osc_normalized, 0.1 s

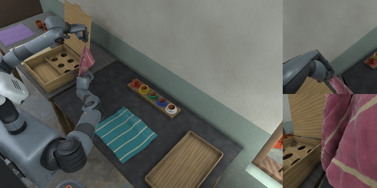R 663 302 839, 6 68 -73, 100 -7 2, 0, tips 5 53 117, 23 36 118, 6 60 130, -13 53 121. L 701 237 1154, 29 -7 -96, -93 24 -29, 0, tips 14 -40 124, 23 -47 124, 6 -48 125, -13 -47 121. Base. Camera -129 -663 1945, 58 36 -73, 53 -85 0

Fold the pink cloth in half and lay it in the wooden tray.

[-0.008, 0.009, 0.000, 0.000, 0.000, 0.000, 1.00, 0.000, 0.000, 0.000, 0.000, 0.000, 0.000, 0.000, 0.000, 0.000, 0.000, 0.000, 0.000, -0.028, 0.022, 0.007, -0.005, -0.001, 0.000, 1.00, 0.000, 0.000, 0.000, 0.000, 0.000, 0.000, 0.000, 0.000, 0.000, 0.000, 0.000, 0.000, 0.000, 0.000, 0.000]
